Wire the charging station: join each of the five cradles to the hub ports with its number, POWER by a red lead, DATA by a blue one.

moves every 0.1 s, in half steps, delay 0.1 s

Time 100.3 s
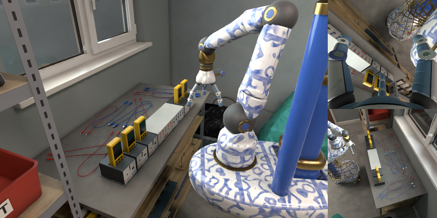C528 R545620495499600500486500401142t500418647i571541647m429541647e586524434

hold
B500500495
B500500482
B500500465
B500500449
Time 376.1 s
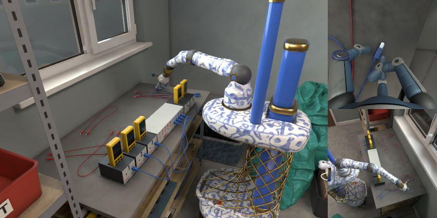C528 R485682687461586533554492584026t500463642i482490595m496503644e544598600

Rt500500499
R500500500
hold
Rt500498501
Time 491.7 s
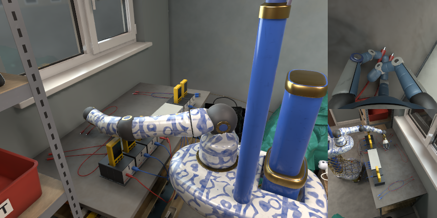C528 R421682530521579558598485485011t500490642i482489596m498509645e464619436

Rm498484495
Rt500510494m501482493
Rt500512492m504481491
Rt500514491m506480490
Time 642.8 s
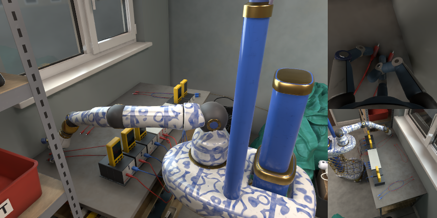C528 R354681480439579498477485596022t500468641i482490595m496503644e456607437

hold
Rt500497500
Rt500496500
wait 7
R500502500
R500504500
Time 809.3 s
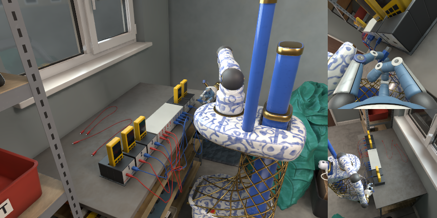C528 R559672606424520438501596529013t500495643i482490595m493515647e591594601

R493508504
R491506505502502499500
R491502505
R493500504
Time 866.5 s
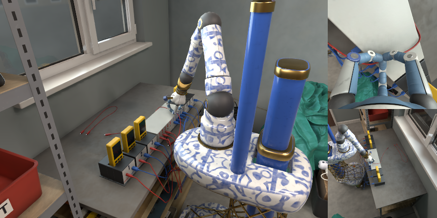C528 R510665550471594518505483598000t500493632i508504634m493505632e547537504

R500504500
hold
R500504500
hold
hold
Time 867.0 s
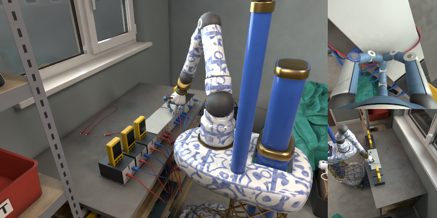C528 R510666550471594518505483598000t500494632i508504634m493505632e547537504

R500496500
R500488500
R500482500t500516486i476487474m522486477
R500476500t500513490i480489480m518488483
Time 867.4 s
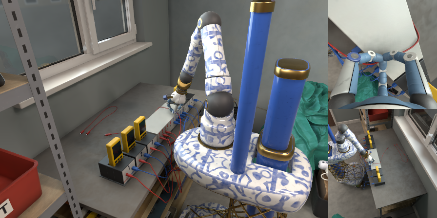C528 R510663550470594518505483598000t500493632i508504634m493505632e547535502

R500470500t500510493i484491486m514491488
R500464500t500508494i486492488m512491490
R500458500
R500458500t500509494
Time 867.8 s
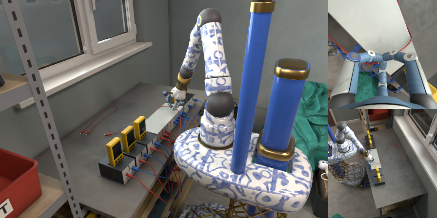C528 R510656550470594518505483598000t500493632i508503634m493505633e545531495

R500474500
hold
R500500503499500498500
hold
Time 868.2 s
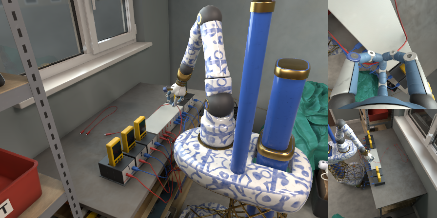C528 R510652550471594518505483598000t500493632i508503634m493505633e545530492

hold
hold
hold
hold
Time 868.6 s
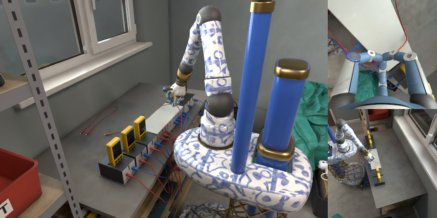C528 R510652550471594517505483598000t500493632i508503634m493505633e544530492

hold
hold
hold
hold
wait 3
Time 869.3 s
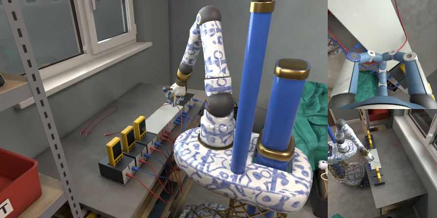C528 R510652550471594517505483598000t500493632i507503634m493505633e544530492

hold
hold
hold
Ri486494488
Rm513491489
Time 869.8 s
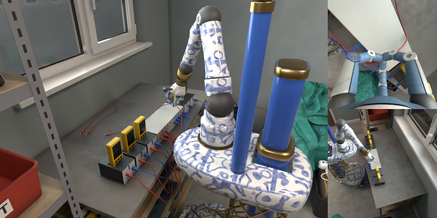C528 R510652550471594517505483598000t500493632i507502634m493505633e544530492

hold
hold
Rm513491489
hold
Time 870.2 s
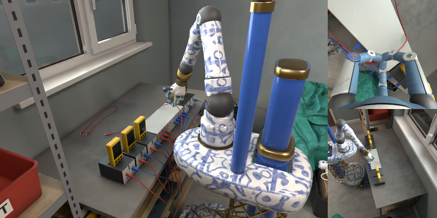C528 R510652550471594517505483598000t500493632i507502633m493506633e544530492

hold
hold
hold
hold
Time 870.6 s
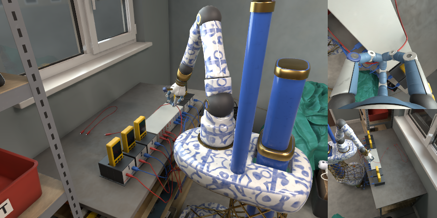C528 R510652550471594517505483598000t500493632i507502633m493506633e544530492

hold
hold
hold
hold
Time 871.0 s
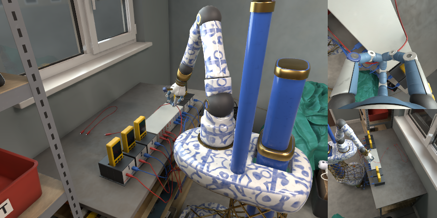C528 R510652550471594517505483598000t500493632i507502633m494506634e544530492

hold
hold
hold
hold
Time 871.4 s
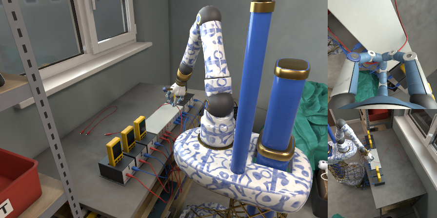C528 R510652550471594517505483598000t500493632i507502633m494506634e544530492

hold
hold
hold
hold
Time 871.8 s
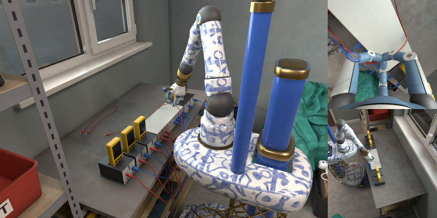C528 R510652550471594517505483598000t500493632i507502633m494506634e544530492

hold
R495484485500498500500
R492466472500496500500
R489450459500494500500
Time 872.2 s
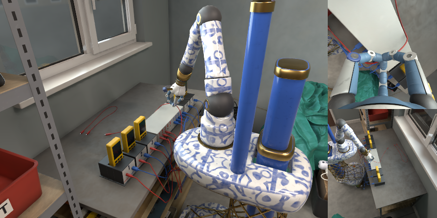C528 R509650549471594517504483598000t500493632i507502633m494507634e544528488

R485442452500492500500
R484434451500494500500t500510493i485493488m513489487
R482430455499496498500t500512491i483492485m516488484
R480428462499496498500t500514489i480491482m518487481
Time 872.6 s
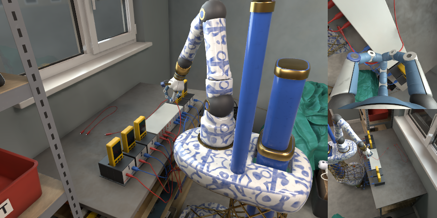C528 R506637538470594517500482598000t500493632i507502633m494506633e546522471

R477426470t500515487i478490479m520486479
R472426477t500517485i476489476m521485476
R466426482t500518484i474488474m523484474
R457432490
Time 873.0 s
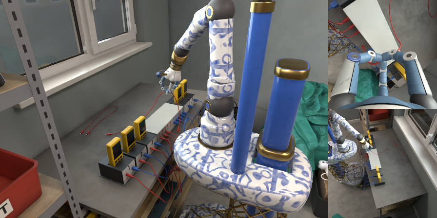C528 R500621532470594516499483598000t500493632i508501633m495506633e549520458

R449436499
R443440507
R438444511t500516487i477491479m519487480
R435448511t500513490i480493483m516488484
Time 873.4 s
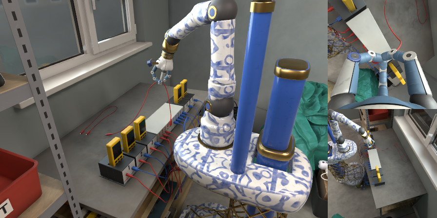C528 R489607532471594516499483599000t500494632i508500633m496505632e548520459

R432454513t500510493i484495488m512491489
R426468516t500512491i481493485m514489486
R421482518t500514489i479492482m517488483
R419492519
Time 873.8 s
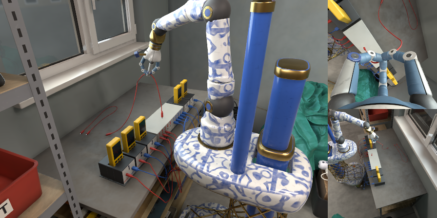C528 R473598535471594516499483599000t500493633i508501633m495505633e542522467

R420496521
R420498521t500516487i477491479m519486479
R425498520t500514489i479492482m518488482
R439500515t500515487i477490479m520487479
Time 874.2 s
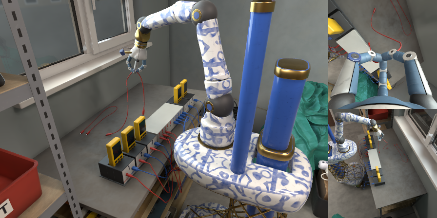C528 R456597540471594515498483599000t500494633i508501633m495505633e533526478

R454500511t500515488i478491480m519487480
R467498507t500513490i480492483m517488483
R477498507t500510493i485494488m513491488
R488498505t500509493i485495489m512491489
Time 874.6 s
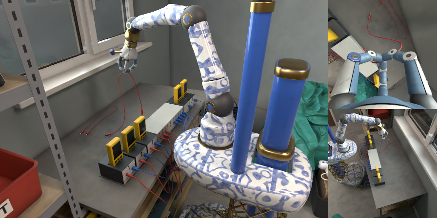C528 R446597542471594516499483599000t500493633i508501633m494505633e527529482

hold
hold
hold
hold
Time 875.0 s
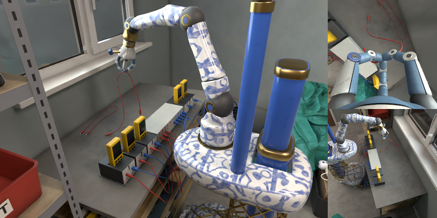C528 R445597543470594516499483599000t500493633i507502634m494506634e527529483

hold
hold
hold
hold
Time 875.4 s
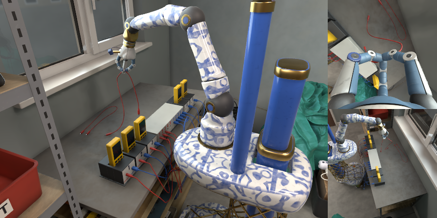C528 R445597543470594516499483599000t500493633i507502633m494506634e527529483

Rm513490488
R500500500
hold
hold
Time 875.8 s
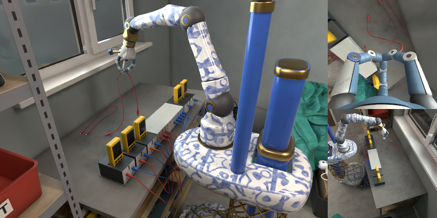C528 R445597543470594516499483599000t500493633i507502634m494506634e527529483

hold
hold
hold
hold
